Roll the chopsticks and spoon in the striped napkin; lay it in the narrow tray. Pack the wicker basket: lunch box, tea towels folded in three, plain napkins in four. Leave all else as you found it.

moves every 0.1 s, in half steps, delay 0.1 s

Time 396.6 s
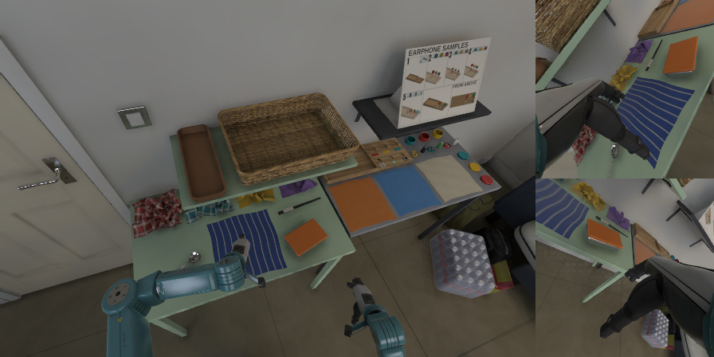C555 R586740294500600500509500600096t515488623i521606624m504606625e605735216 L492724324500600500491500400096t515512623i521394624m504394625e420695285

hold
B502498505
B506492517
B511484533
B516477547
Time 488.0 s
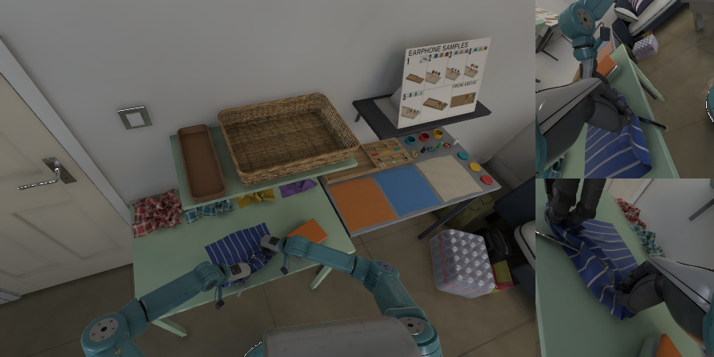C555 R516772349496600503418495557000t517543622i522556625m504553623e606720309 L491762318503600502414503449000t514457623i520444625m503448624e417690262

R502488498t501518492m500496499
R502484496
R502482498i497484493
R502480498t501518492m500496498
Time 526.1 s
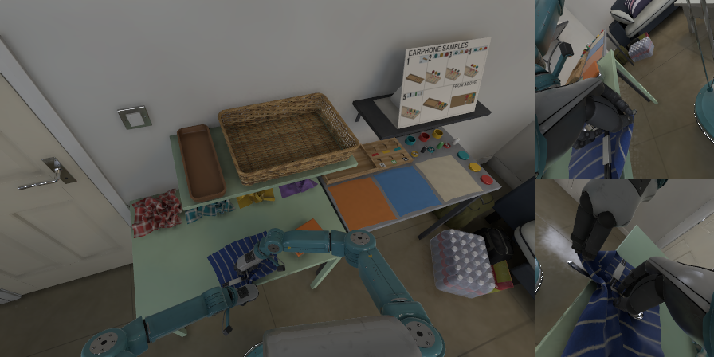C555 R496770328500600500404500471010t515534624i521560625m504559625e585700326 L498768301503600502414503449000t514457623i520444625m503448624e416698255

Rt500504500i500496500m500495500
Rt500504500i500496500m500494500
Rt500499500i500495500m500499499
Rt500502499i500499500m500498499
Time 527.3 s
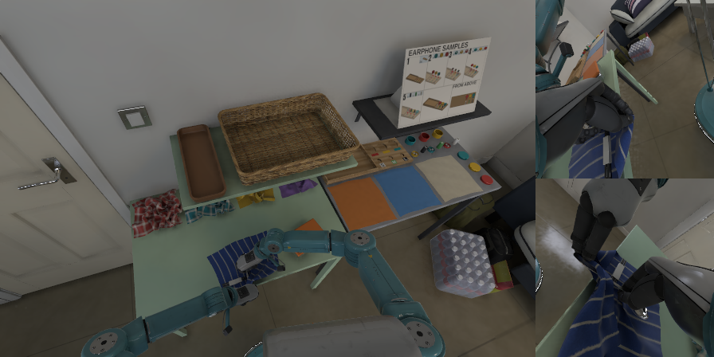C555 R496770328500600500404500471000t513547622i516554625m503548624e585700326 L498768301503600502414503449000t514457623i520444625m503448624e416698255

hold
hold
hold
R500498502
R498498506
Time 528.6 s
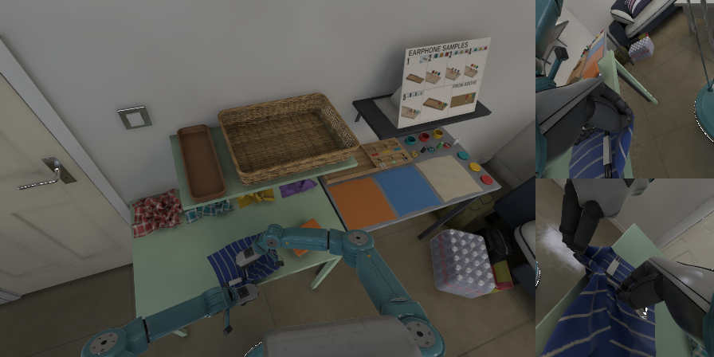C555 R494769332500600500404500471000t514548621i521553625m503548624e583700325 L498768301503600502414503449000t514457623i520444625m503448624e416698255

R492500518500502500500t503515494i499486494m501496498
R492500520
R495500524502502500500
R495500524500504500500t502509496i498490496m501497498
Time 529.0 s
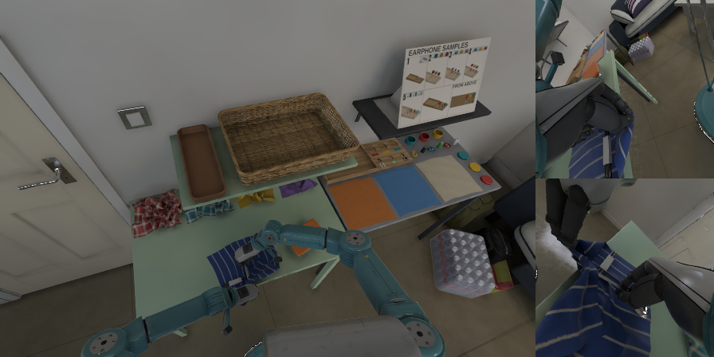C555 R493769336500600500404500472000t515548622i522553625m504548624e580700325 L498768301503600502414503449000t514457623i520444625m503448624e416698255

R493498524t502508497m501497499
R493500524500502500500
R493500524502502500500i498490496
R493500524502504500500t502512495i498488495m500495498
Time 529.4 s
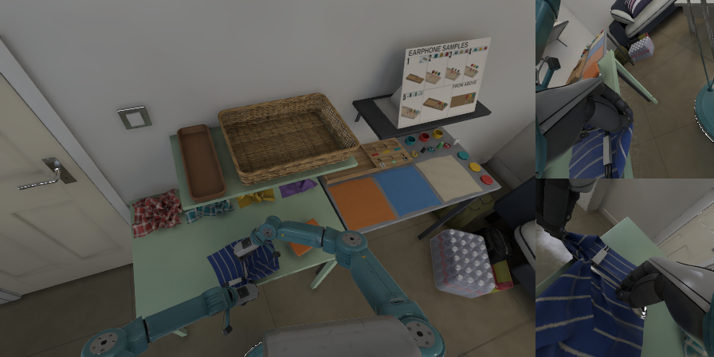C555 R492770341500600499403500474000t515547623i522553625m505549625e577700324 L498768301503600502414503449000t514457623i519444625m503448624e416698255

R495500524t502515493i498486494m500494497
R495500522500502500500t502509496i499490496m500497498
R494500520500502500500t502511496i499489496m500496498
R494500518t502509496i499490496m500497498
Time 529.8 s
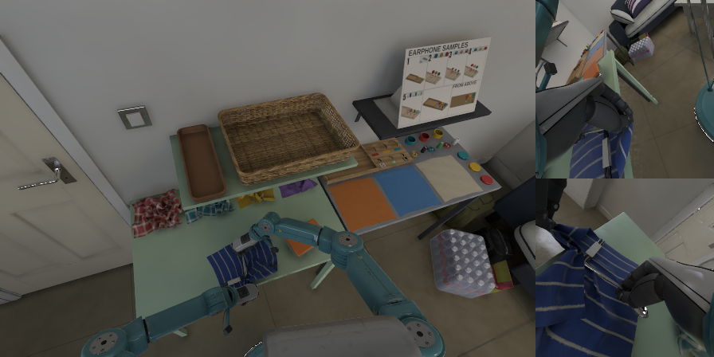C555 R491770346500600500403500476000t515547622i521553625m504548625e573700324 L498768301503600502414503449000t514457623i519444625m503448624e416698255

R494500516500502500500
R496500512
R496500510500502500500
R496500508
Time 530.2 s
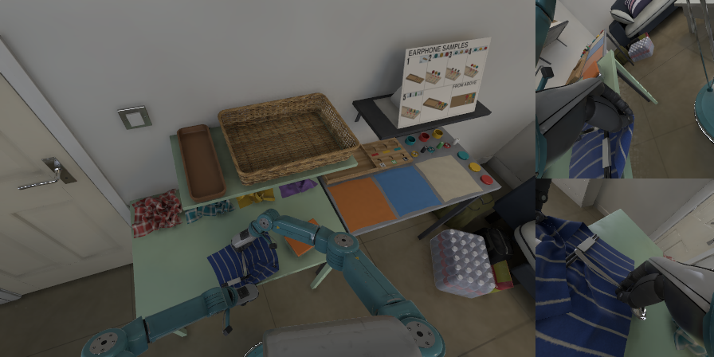C555 R490770350500600500403500477000t515547622i522553625m504548624e570699323 L498768301503600502414503449000t514457623i520444625m503448624e416698255

hold
hold
hold
R502502500
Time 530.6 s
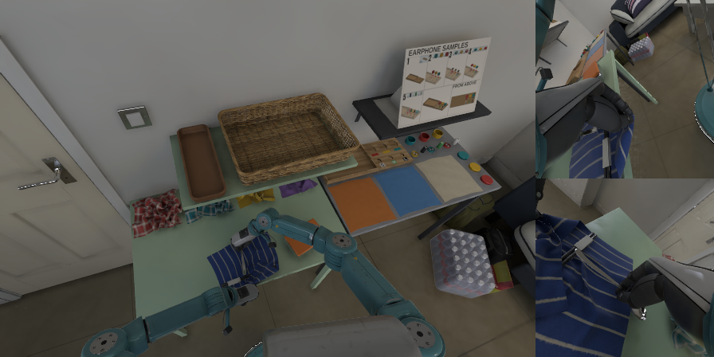C555 R489770351500600500403500478000t515547622i522553625m504548624e568699323 L498768301503600502414503449000t514457623i520444625m503448624e416698255

R500504500
R500506500
R500504500
R500502500t501505498i499493497m500500499
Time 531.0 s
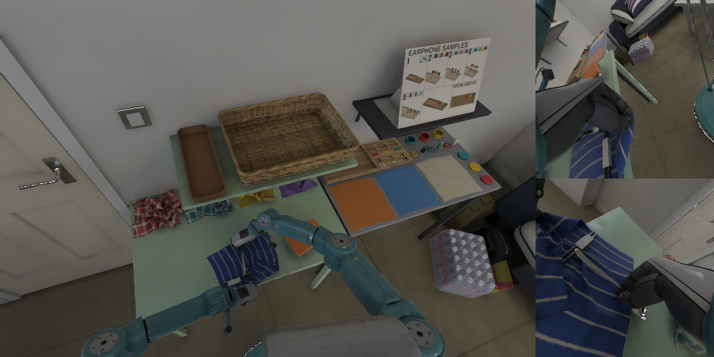C555 R489771351500600500403500478000t515547622i522553625m504548624e568700322 L498768301503600502414503449000t514457623i520444625m503448624e416698255

Rt501496500i499500499m500505500
Rt501490502i500504500m500509501
hold
Rt500493502i500503500
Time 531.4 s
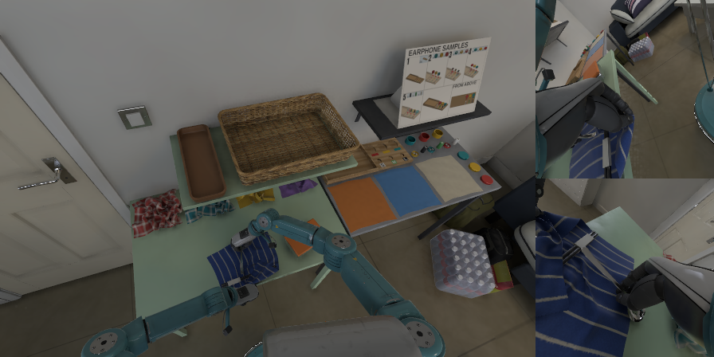C555 R489771351500600500403500478000t515541623i522555625m504554625e568700322 L498768301503600502414503449000t514457623i520444625m503448624e416698255

Rt500496500i499503500m500503500
Rt500496500i499504500m500504500
Ri500503500
hold
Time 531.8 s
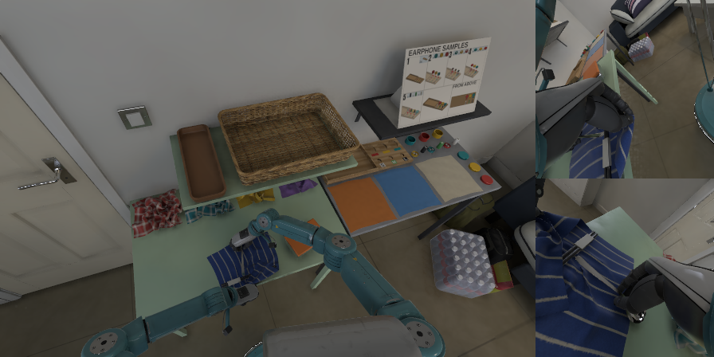C555 R489771351500600500403500478010t515535624i521559625m504559625e568700322 L498768301503600502414503449000t514457623i520444625m503448624e416698255

Rt500497500i500503500m500503500
Rt500496500
hold
hold
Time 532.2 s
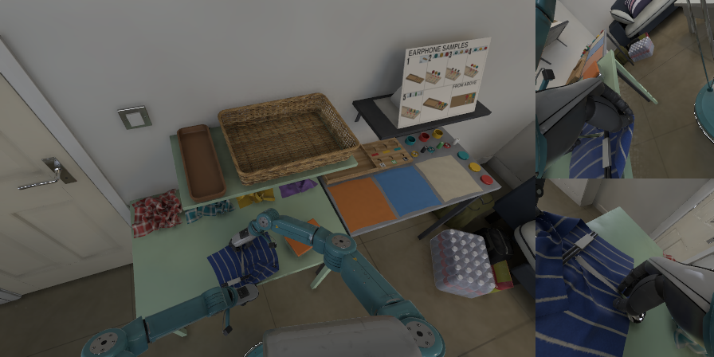C555 R489771351500600500403500478016t515531624i521562625m504563625e568700322 L498768301503600502414503449000t514457623i520444625m503448624e416698255

hold
R500494498
R500486498
R502478500
R504474500
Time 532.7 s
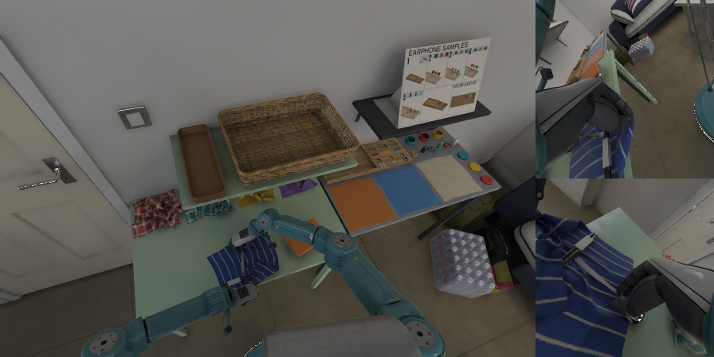C555 R489769351500600500403500478018t515530624i521563625m504563625e569699323 L498768301503600502414503449000t514457623i520444625m503448624e416698255

R504474500
R502476498i500501500m500501500
R506484496502502496500
R510490492502506492500t500499500i500501500m500501500
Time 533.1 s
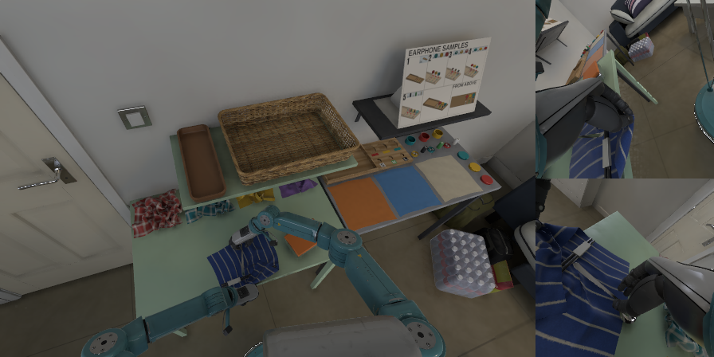C555 R490764350500600500403500478018t515530624i521563625m504563625e572697325 L498768301503600502414503449000t514457623i520444625m503448624e416698255

R514492490502512486500
R516494486503514478500t500498500i500501500m500501500
R518494482503516474500t500499500
R520494480503518472500t500499500i500502500m500502500
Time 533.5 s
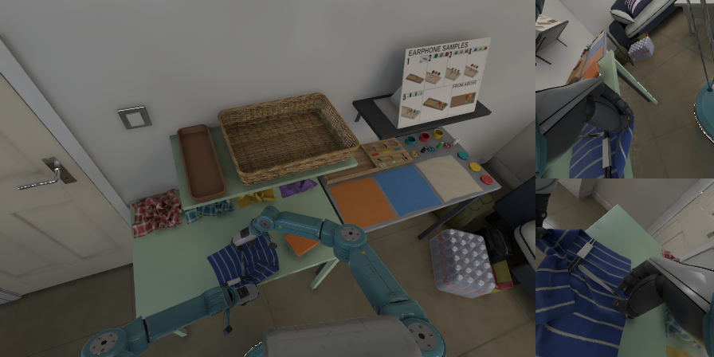C555 R493762348511599502402511485020t515529624i521564625m504564625e574692327 L498768301503600502414503449000t514457623i520444625m503448624e416698255

R520496484503518472500i500501500
R518498486501516474500t500499500i500501500
R514498488499514478500
R510498490500510484500
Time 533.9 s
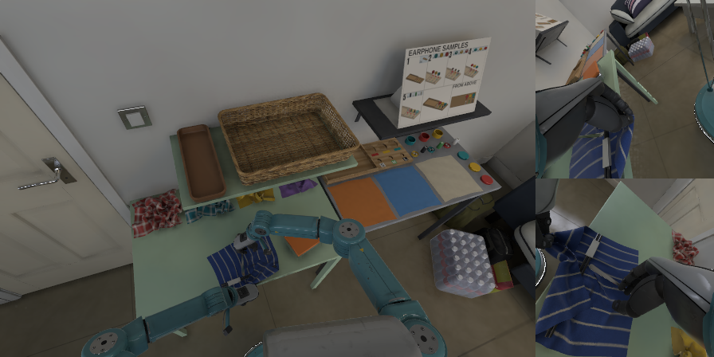C555 R498761345530595501405530498022t515528624i521566625m504566625e572687329 L498768301503600502414503449000t514457623i520444625m503448624e416698255

hold
hold
hold
R504500492500496498500t500495500i500505500m500505500 L498494506
